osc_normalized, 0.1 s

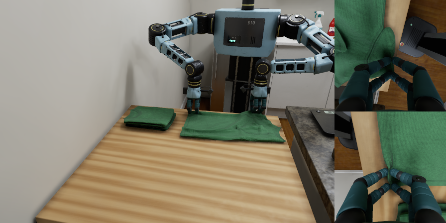R 409 -158 871, 0 0 -100, 98 20 0, 0, tips 19 -10 129, 19 6 128, -19 8 128, -19 -8 129. L 295 130 876, 0 0 -100, -93 -37 0, 0, tips 19 10 129, 19 -6 128, -19 -5 127, -19 5 128. Base. Camera 1530 210 1425, -82 -38 -43, -41 91 -2

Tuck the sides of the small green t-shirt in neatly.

[-0.003, 0.000, 0.002, 0.000, 0.000, 0.000, 1.00, 0.000, 0.000, 0.000, 0.000, 0.000, 0.000, 0.000, 0.000, 0.000, 0.000, 0.000, 0.000, 0.000, 0.000, 0.000, 0.000, 0.000, 0.000, 1.00, 0.001, -0.009, 0.003, 0.000, 0.000, 0.000, 0.000, 0.000, 0.000, 0.000, 0.000, 0.000, 0.000, 0.000, 0.000]
